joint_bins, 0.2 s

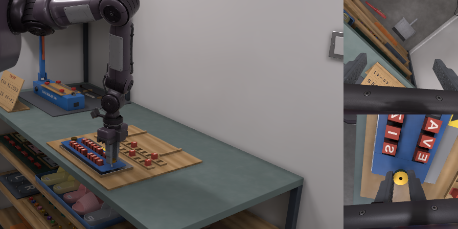R joints 57 116 -122 123 -27 -15 -163, 108 -452 61, 0 0 -100, 91 -42 0, 22. L joints -28 130 31 111 -72 30 136, 442 319 364, 0 0 -100, 0 100 0, 110. Torso joints 885. Base. Camera -1256 -801 683, 95 10 -31, 13 -99 5

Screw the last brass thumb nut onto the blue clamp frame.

117 122 132 126 136 128 131 1 128 128 128 128 128 128 128 255 128 128 128 128
